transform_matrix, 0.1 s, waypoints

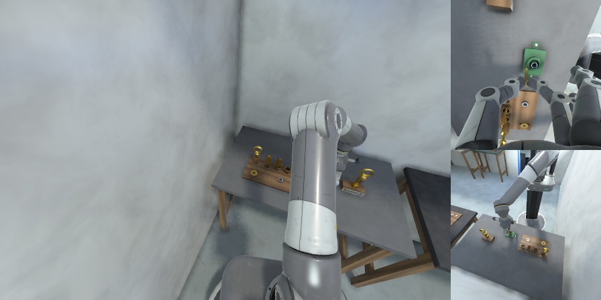R 620 -255 146, 1 0 -100, -98 19 -1, 0, tips 0 -12 176, 30 95 176, 0 10 178, -30 107 171. Base. Camera 20 167 906, 68 9 -73, 13 -99 0
matrix: -0.189 -0.982 0.006 0.620 -0.982 0.189 0.001 -0.255 -0.002 -0.005 -1.000 0.146; gripper: 0.000; thumb: 0.000 -0.012 0.176; index: 0.030 0.095 0.176; middle: 0.000 0.010 0.178; ring: -0.030 0.107 0.171
base: 0.000 0.000 0.000

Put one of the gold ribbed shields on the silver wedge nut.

matrix: -0.236 -0.972 -0.001 0.616 -0.972 0.236 -0.003 -0.261 0.003 0.000 -1.000 0.146; thumb: 0.000 -0.006 0.173; index: 0.030 0.096 0.176; middle: 0.000 0.000 0.173; ring: -0.030 0.109 0.170
base: 0.001 0.000 0.000
